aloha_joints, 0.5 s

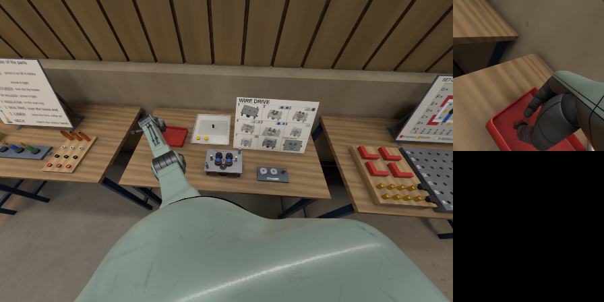R joints -7 50 35 -15 -51 25, 871 75 48, 0 0 -100, 98 -21 0, 7, tips 20 38 148, 21 75 150, 8 52 89, -13 48 80. Torso joints 660. Base. Head -26 56. Camera 94 -31 828, 50 -25 -83, -44 -90 0
[-0.122, 0.873, 0.619, -0.256, -0.893, 0.435, 0.06, 0.020, 0.038, 0.148, 0.021, 0.075, 0.150, 0.008, 0.052, 0.089, -0.013, 0.048, 0.080, 0.660, 0.000, 0.000, 0.000, -0.458, 0.979]

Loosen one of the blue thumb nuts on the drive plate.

[-0.120, 0.874, 0.622, -0.254, -0.897, 0.432, 0.06, 0.020, 0.037, 0.148, 0.021, 0.075, 0.150, 0.008, 0.053, 0.089, -0.013, 0.049, 0.079, 0.702, 0.000, 0.000, 0.000, -0.455, 0.979]
